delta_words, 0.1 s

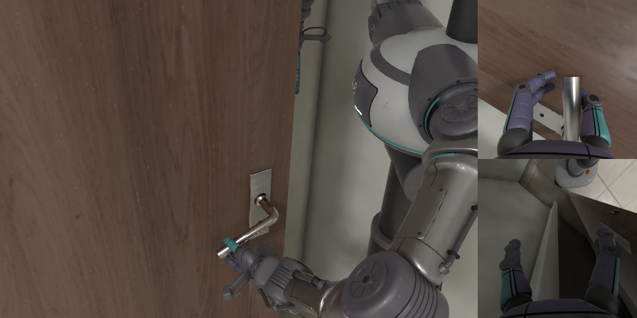R 99 456 913, 0 100 0, 1 0 -100, 83, tips 0 -50 96, 8 49 97, -8 49 97. L -22 641 634, -56 33 76, -41 -91 9, 6, tips 0 11 97, 8 -7 96, -8 -7 96. Camera 1609, 0 58 81, 100 0 0

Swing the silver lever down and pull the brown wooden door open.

R right 1 near 2 tipaway 0 L right 3 up 9 near 16 tipnear 2 cw 1 tipleft 6 close 6t500496499i500500500m500500500
